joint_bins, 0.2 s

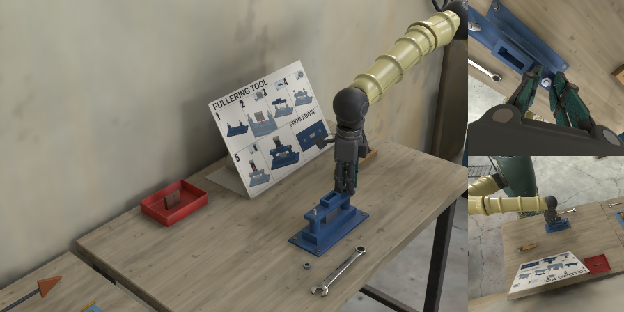R joints 123 24 68 107 -63 -76 -114, 648 37 110, 1 0 -100, 14 -99 0, 26. Torso joints 457. Base. Camera 223 1330 988, 44 -74 -50, -87 -48 -5

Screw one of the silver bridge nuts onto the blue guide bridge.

119 130 139 128 122 119 56 59 127 128 128 128
